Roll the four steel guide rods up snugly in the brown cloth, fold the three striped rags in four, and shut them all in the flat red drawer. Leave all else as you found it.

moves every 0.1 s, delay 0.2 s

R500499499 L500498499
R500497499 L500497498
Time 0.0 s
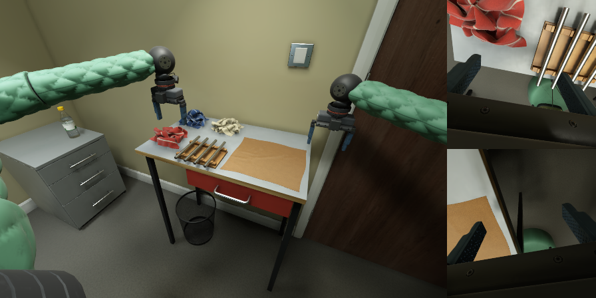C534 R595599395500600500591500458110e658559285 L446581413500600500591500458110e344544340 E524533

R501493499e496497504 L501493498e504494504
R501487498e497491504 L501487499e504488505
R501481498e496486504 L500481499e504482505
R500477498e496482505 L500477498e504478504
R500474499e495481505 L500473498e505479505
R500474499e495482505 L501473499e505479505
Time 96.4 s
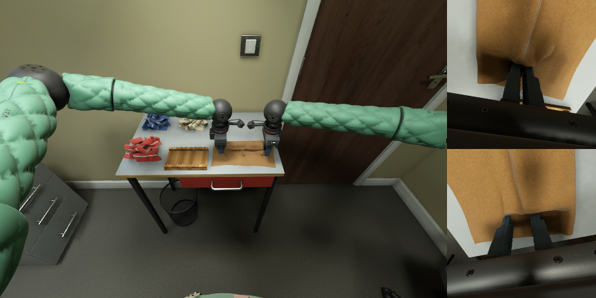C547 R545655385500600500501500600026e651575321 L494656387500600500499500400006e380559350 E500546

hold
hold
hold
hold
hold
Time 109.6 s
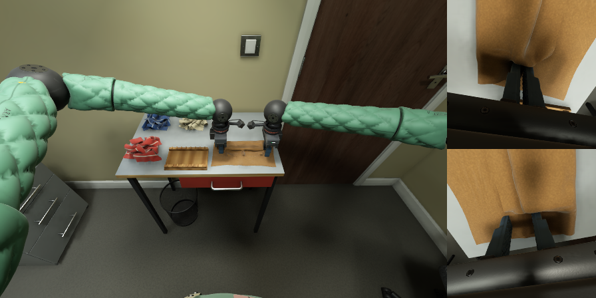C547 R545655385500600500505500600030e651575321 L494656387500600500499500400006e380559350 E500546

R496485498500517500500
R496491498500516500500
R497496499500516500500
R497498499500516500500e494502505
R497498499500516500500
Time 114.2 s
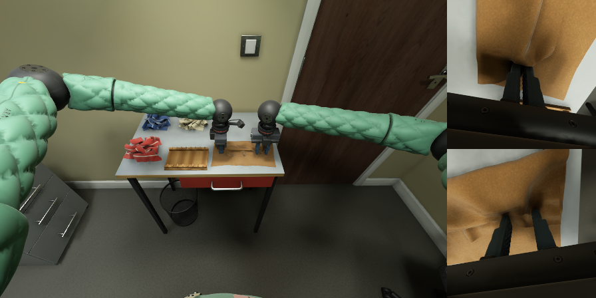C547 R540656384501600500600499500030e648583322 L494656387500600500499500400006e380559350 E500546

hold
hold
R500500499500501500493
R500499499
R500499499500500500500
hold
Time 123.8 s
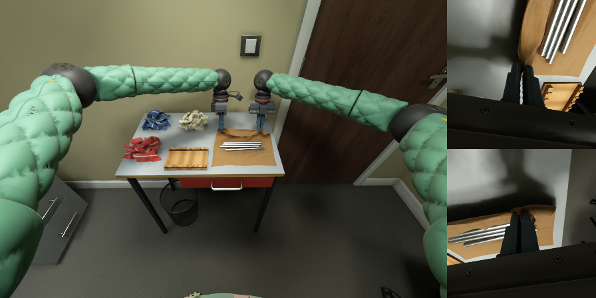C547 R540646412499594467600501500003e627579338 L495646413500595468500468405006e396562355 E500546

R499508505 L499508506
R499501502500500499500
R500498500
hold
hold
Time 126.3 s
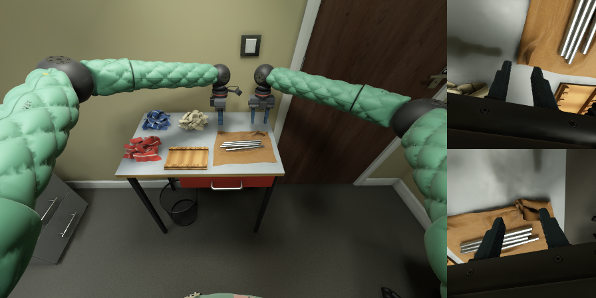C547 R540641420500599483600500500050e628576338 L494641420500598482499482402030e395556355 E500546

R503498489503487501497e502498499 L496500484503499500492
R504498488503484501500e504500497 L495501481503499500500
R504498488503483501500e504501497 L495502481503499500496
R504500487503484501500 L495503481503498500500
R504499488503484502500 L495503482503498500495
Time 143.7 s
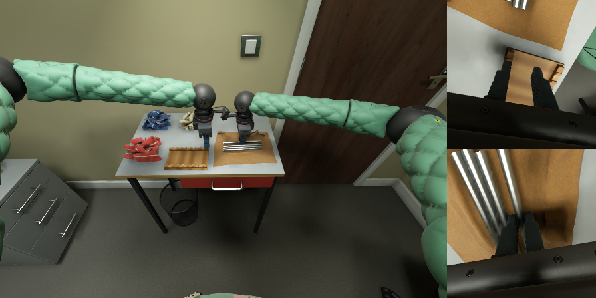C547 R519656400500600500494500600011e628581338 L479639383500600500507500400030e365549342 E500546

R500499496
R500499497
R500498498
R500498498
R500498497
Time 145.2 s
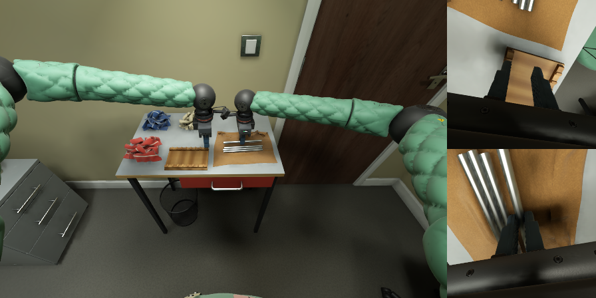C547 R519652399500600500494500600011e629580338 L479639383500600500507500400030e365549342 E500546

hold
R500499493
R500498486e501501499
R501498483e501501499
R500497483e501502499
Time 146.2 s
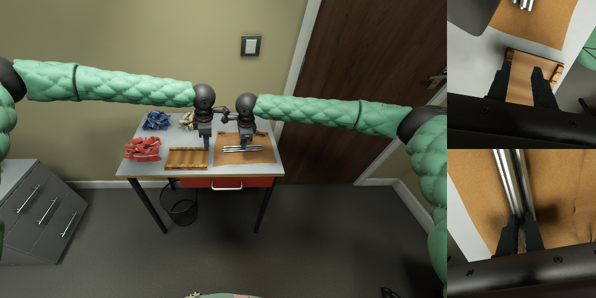C547 R519651389500600500494500600011e632580336 L479639383500600500507500400030e365549342 E500546

R500498499
hold
hold
R500499499
R500500499
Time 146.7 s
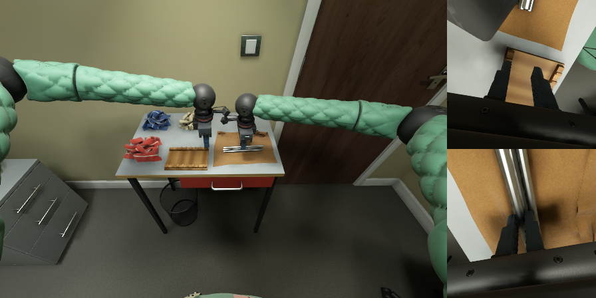C547 R519651389500600499494501600011e632579336 L479639383500600500507500400030e365549342 E500546

R500501499
R500501499
R500500499501500501500
R500500499
R500500499
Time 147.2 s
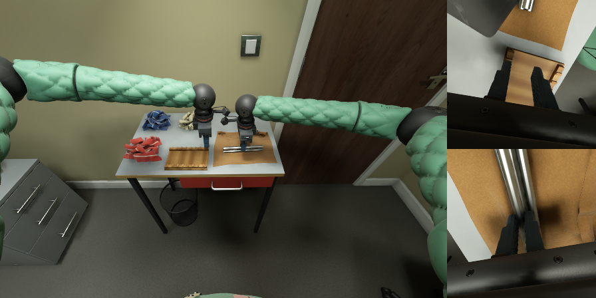C547 R519652388500600500494500600011e633580335 L479639383500600500507500400030e365549342 E500546

R500500499
hold
hold
hold
hold
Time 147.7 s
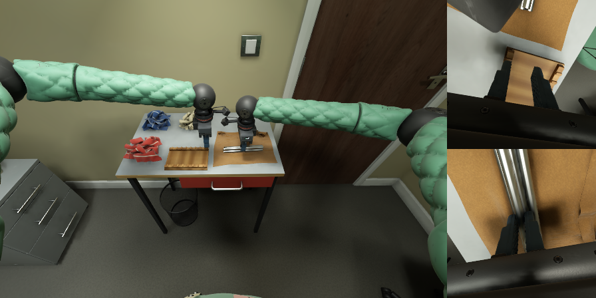C547 R519653388500600500494500600011e633581335 L479639383500600500507500400030e365549342 E500546

hold
hold
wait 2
R500499499500500500510
R500498499500500500507
hold
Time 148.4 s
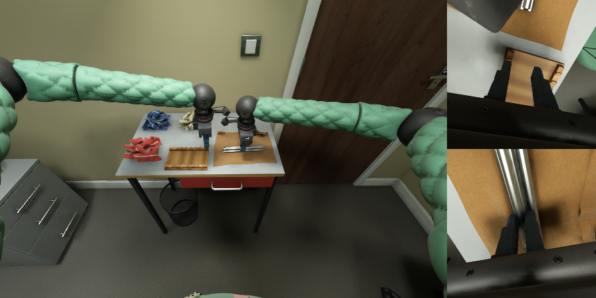C547 R519653388500600500494500600011e633581335 L479639383500600500507500400030e365549342 E500546

hold
R499497499
R499492499
R500486499
R500484499500500499500
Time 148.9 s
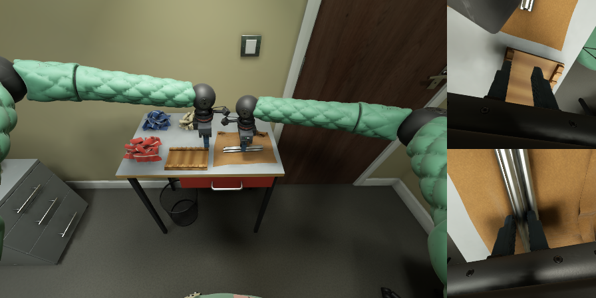C547 R519652388499600500494500600018e633580335 L479639383500600500507500400030e365549342 E500546

R499486499500500499503
hold
hold
hold
hold
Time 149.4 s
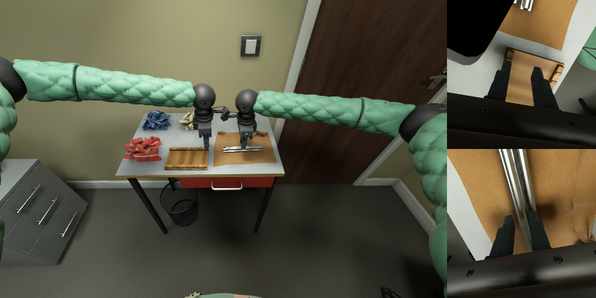C547 R519647389500600500494500600021e633578336 L479639383500600500507500400030e365549342 E500546

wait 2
R512498490 L509502492500500500497
R524498481 L517505486
R530497477 L523506483
R529497477 L523506483500501500495
R528498478 L522506483
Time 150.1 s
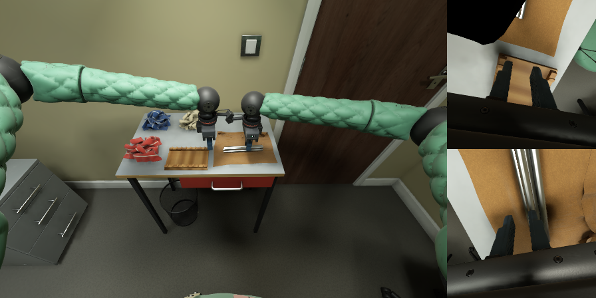C547 R527647382500600500494500600021e641578330 L485641379500600500507500400027e369550344 E500546

R525500480e521498482 L520507485e519507510
R516505487e512501489 L519513489e521510512
R506511494e502505497 L518518494e521515511
R501515496499500500500e496505502 L518522496e521518510
R501513497e498508500 L516519497e519516508
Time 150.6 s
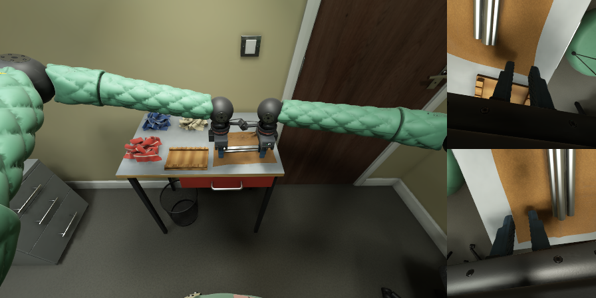C547 R537649375500600500494500600021e650577322 L496648373499600500506500400022e378554350 E500546

R500507498 L509511497
hold
hold
L499498499
hold
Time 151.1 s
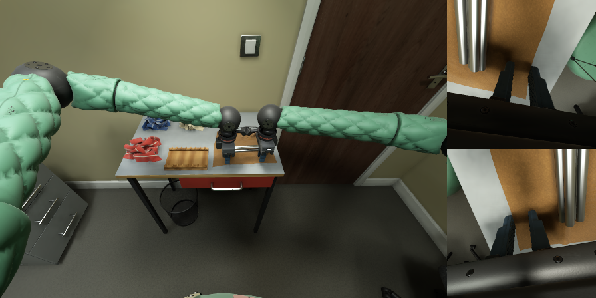C547 R537653374500600500494500600021e650579321 L501654372500600500506500400022e383558351 E500546

hold
hold
R499499499 L499498500
hold
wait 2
R499501500 L499501499
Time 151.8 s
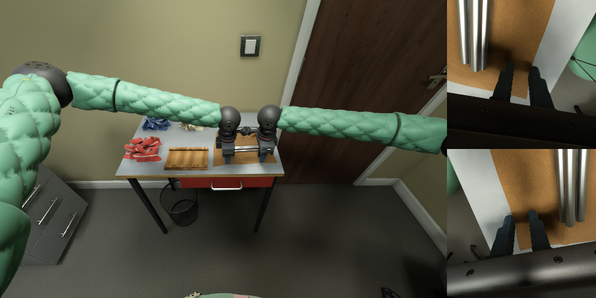C547 R537654374500600500494500600021e650579321 L501654372500600500506500400022e383558351 E500546

R499503500 L499504499
R499504500 L499505499
R499504500 L500504499500500499500
R499502500
L499500499
R499498499501500500500
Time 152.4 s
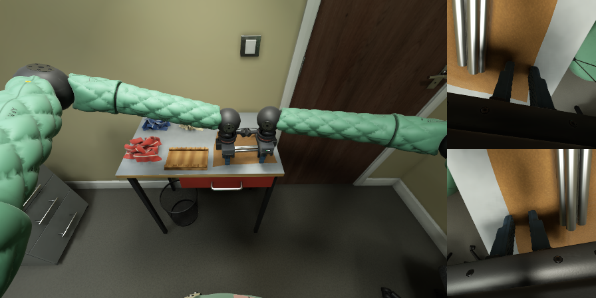C547 R537656374500600499494501600021e650580321 L501656372500600500506500400022e383560351 E500546

R499498499
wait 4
R499500499 L499500499
hold
R499501499 L499500499
L499501499
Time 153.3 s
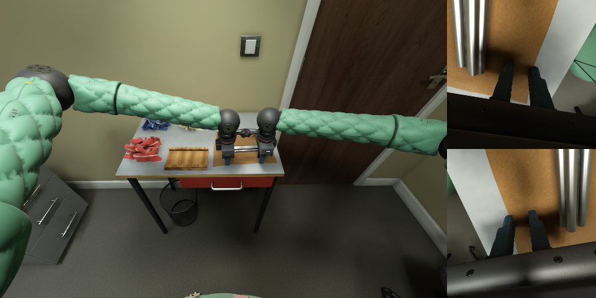C547 R537656375500600500494500600021e650580321 L501656372501600500506500400022e383560351 E500546

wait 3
R499500499500500500495 L499501499500500500494
R499500500 L499501500
R499500501500500500490 L499500501500500500490
R499501502 L499500502
R499500503500500500494 L499500502500500500494
R499500504500500500494 L499501504500500500494
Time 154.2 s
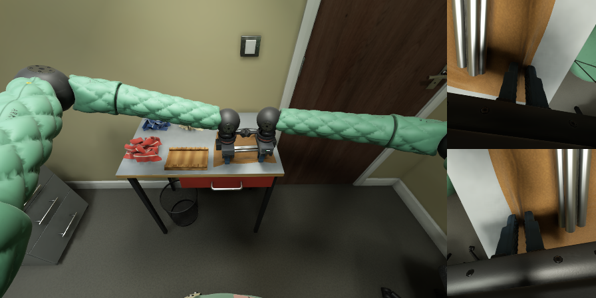C547 R537656375500600500494500600011e649581322 L501656373500600500506500400012e383560352 E500546

R499500503 L499500504501500500495
R500501501
R500501500 L499501500
hold
hold
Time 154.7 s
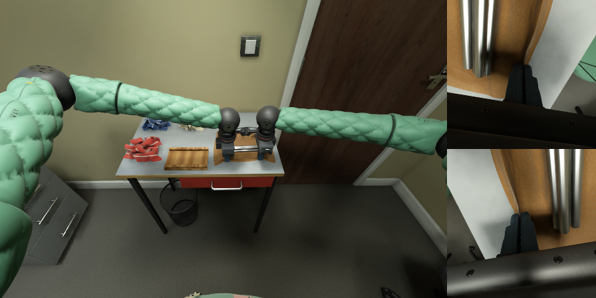C547 R537656377499600500494500600002e649581322 L501656375500600500506500400002e383560352 E500546

R500500500
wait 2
R499500499
R499497500501500499500 L499497500500499500500
R499492501 L500491502
R499488503498500499500 L500487504498500500500
R499487504495500499500 L499487505494500500500
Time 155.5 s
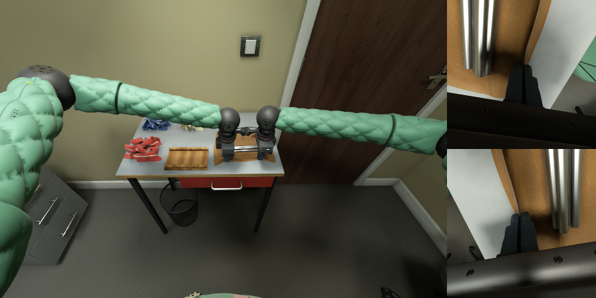C547 R537656377500600500494500600002e649580322 L501656375500600500507500400002e383559352 E500546

R499488505492500499500 L498489505491500499500
R499489505490500499500 L499489505490500499500
R499490506489500500500 L499490506490500499500
R499491508488500500500 L500491508488500499500
R500492510487500499500 L500493510486500499500e511509504
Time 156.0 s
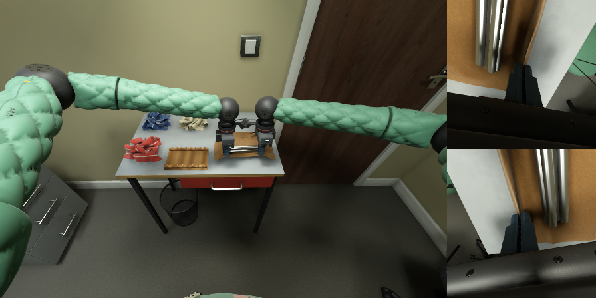C547 R537650380501599488494513599002e645578326 L501650378501599487506487401002e384560352 E500546

R499492510486500498500 L499494510486500499500
R499494510486500499500 L499494510486500499500
R499497509486500499500 L499497509486500499500
R499499509485500499500e475505517 L499499509486500499500
R499499510485501498500 L499500510485500499500
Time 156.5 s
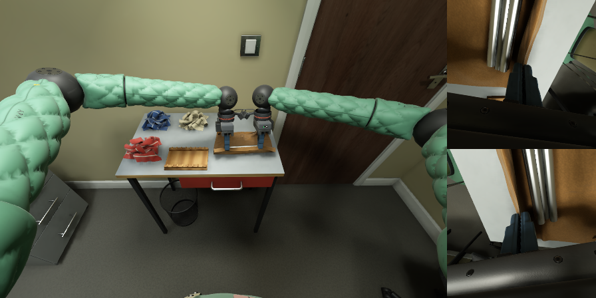C547 R537647385502593463494537593002e636579332 L501647383503593462506462408002e389564353 E500546

R499500509487500498500 L499500509486500499500
R499502506488500499500e476504514 L499502506488500499500
R500503505489500499500e476497515 L499503504489500499500
R499502504490500499500e476491516 L500502504490500499500
R499501503492500499500e478494514 L499502503492500500500
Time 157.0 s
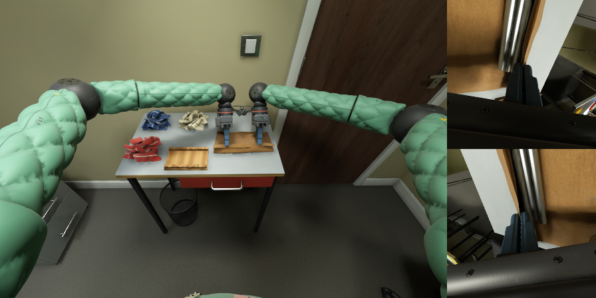C547 R537648390504580440496560580002e626578339 L501648388504580440505440420002e396572354 E500546

R499499502
hold
hold
L500499499
R499499499
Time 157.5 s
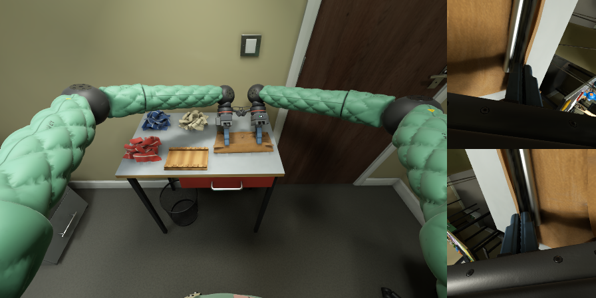C547 R537649392504574433496567574002e623576341 L501649389504574433505433426002e398574354 E500546

hold
hold
L499499499
hold
hold
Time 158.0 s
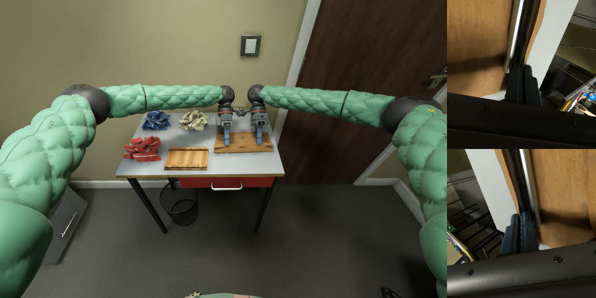C547 R537649392505575434496567574002e623576342 L501649390504574433505433426002e399574355 E500546

R499499500499500500500e489500506 L499499499499500499500
R499499501498500500500e487498507 L499499500498500499500
R499499502498500500500e486496508 L499500501497500500500
R499499501498500501512e487496508 L500499501498500500512
hold
R500497500 L499497499
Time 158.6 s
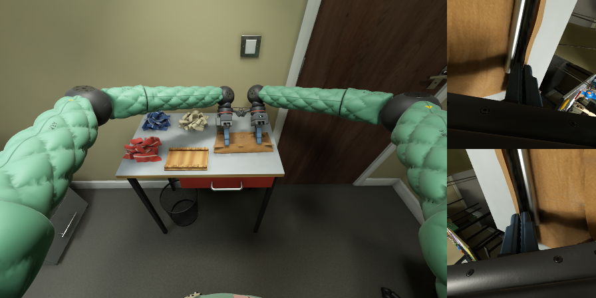C547 R537650392504572431495569572002e621572343 L501650390505572431505431428002e400575355 E500546

R500497499
L499498499
R499497503 L499497503
R499494507501500500500 L499495507501500500500e512498503
R499493509503500500500 L499493509502500500500
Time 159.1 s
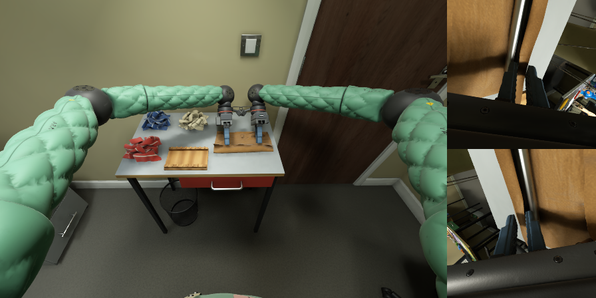C547 R537649393504572431495569572014e621572344 L501649391505572431505431428014e400575355 E500546

R499493508504500500503 L499492509504500500504
R499493508507500500500 L499492508508500500500
R499491508511500500505 L499492508511500501505
R500491507513500501500 L498492507513500501500
R499491508514500501500 L499492507514500501500
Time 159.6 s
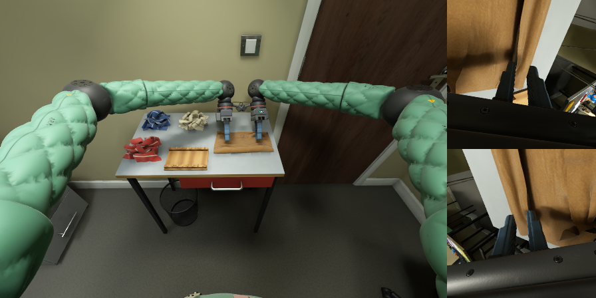C547 R537646398504579439495561579019e622569343 L501646396504579439505439421019e400570355 E500546

R499492508513500501500 L499491508514500501500
R499492507512500501500e502493500 L499493508512500501500e500489500
R499495504508500500500 L499495505508500500500
hold
hold
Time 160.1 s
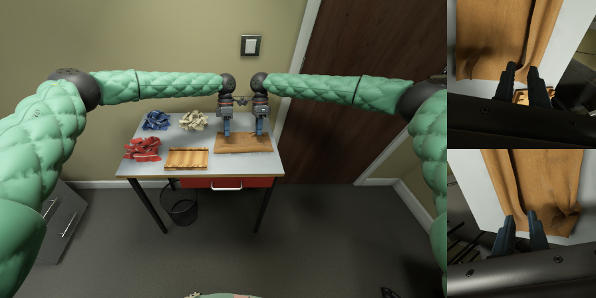C547 R537643403502591458494542590019e627563341 L501643400503590457506457410019e396563355 E500546

hold
R499498499 L499498499
hold
L499497498
R499497498 L499497498
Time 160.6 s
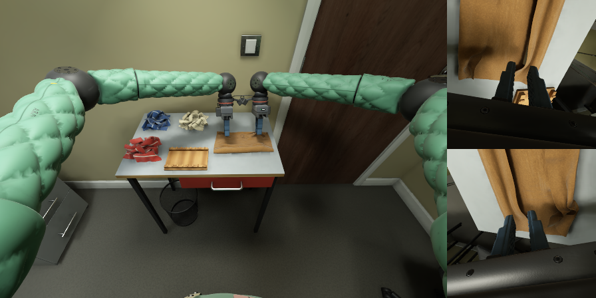C547 R537643402503591458494542590019e627563341 L501643400503591458506458410019e396562355 E500546

hold
hold
hold
R503500502506498501500 L494500505506501500500
R507501505512497502500 L490501512512502501500
R510500506515496502500 L488501515515502501500
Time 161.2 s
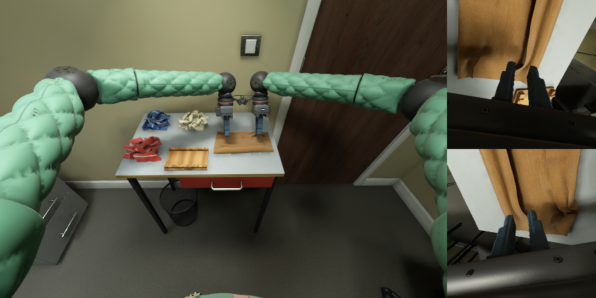C547 R537643402503591459494542591019e628563340 L501643400503591458505458409019e395562355 E500546

R509500506515496502500 L489501515515502501500
R509500507515497501500 L488502516515502500500e496494499
R508500507515497501500 L488502516515502500500
R507500507514496502500 L489501515515502501500
R507502506513496502500e509503493 L489503514514502501500
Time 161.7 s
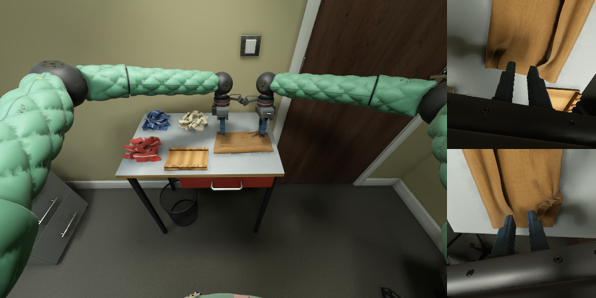C547 R543644407502599485487515598019e637561334 L495645409501599484502484401019e389556353 E500546

R506508503509498501500e505505496 L493509509509501500500
R502513500e498509501 L497515503
R500510500e494509504 L499512499
R499503500 L499503499
hold
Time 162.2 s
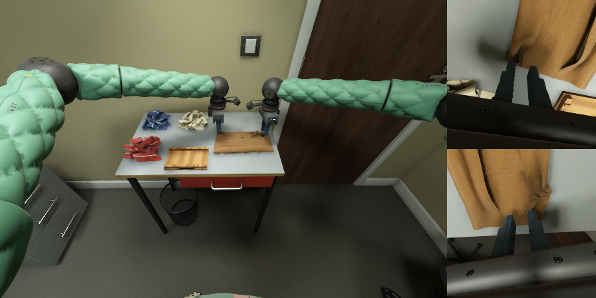C547 R545648409500600500483500598019e641562331 L492649414500600500500500400019e387557353 E500546

hold
R500498499500506500500 L499498499
R500499499500512500500
R500500500500515500500 L499500500
R500499500500515500500 L499500499500501500500
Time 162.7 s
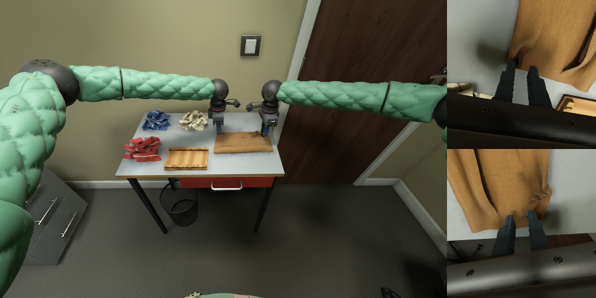C547 R546649409500600500488500599019e641563331 L491650414500600500500500400019e387557352 E500546

R500499499500515500500
R499498499500515500500 L499499499
R499498499500514500500e492502506 L499499499
R499500499500513499500 L499500499
R500504499500509499500 L499503499
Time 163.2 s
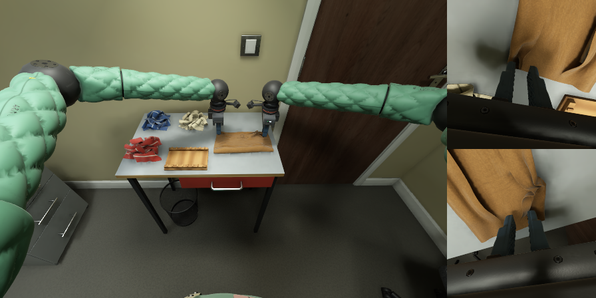C547 R546649409499600500516500599019e641564331 L491651414500600500499500400019e387557352 E500546

R500509499500503500500 L499507499
R499510500 L499509499
R499510499 L500508499
R499506499 L499505499
hold
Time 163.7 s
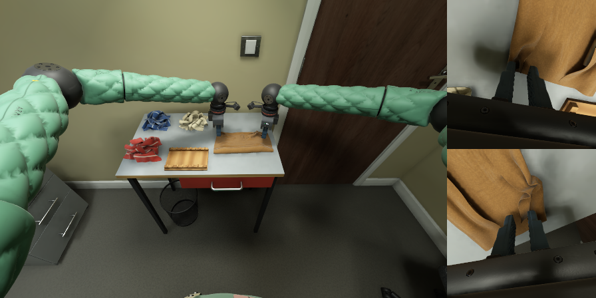C547 R546654409500600500526500596019e641566331 L491655414500600500499500400019e387560352 E500546

R499498499
R499498499501500500481 L500498498500500500481
hold
hold
hold
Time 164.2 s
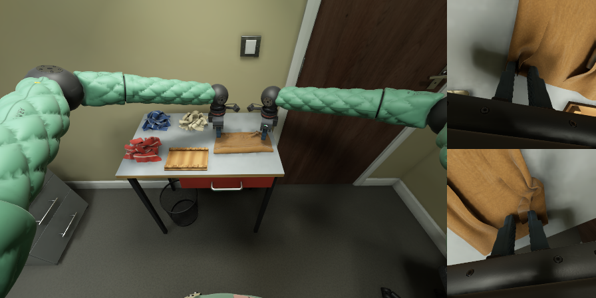C547 R546655409500600501526500597017e641567331 L491656414500600500499500400002e388561353 E500546

hold
hold
R501491500500498500500 L498491498
R503485502499495500500 L497484497501500500500
R504481504499494499500 L496480497
R503482503500494499500e494500505 L496482496e502494501
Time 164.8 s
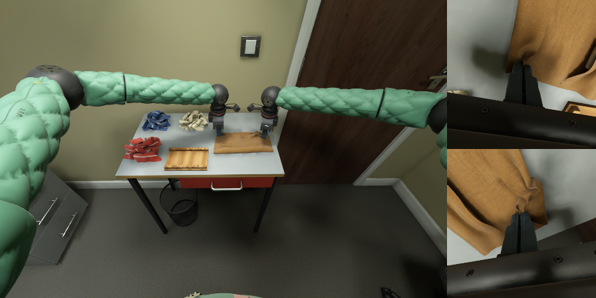C547 R546653410500600500524500597002e641566330 L491654414500600500499500400002e386559352 E500546

R503481501500494500500e496493504 L497481495500499500500
R504480498500493500500 L497479492500498500500
R503478497500492500500 L497479491
R502479496500492500500 L496479490500499500500
R502479496500492500500 L496480490500498500500
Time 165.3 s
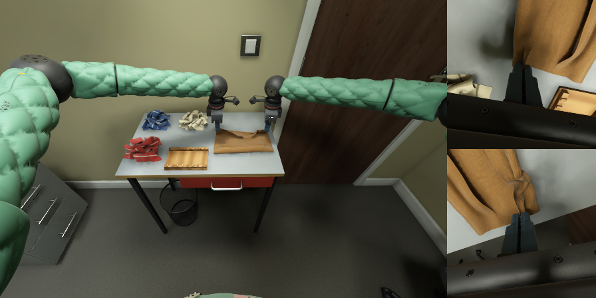C547 R549643411500600500512500599002e643560329 L490643411500600501501501400002e383553351 E500546

R502480497500493500500 L497480491
R501487498500495500500 L498487495
hold
hold
L499499499
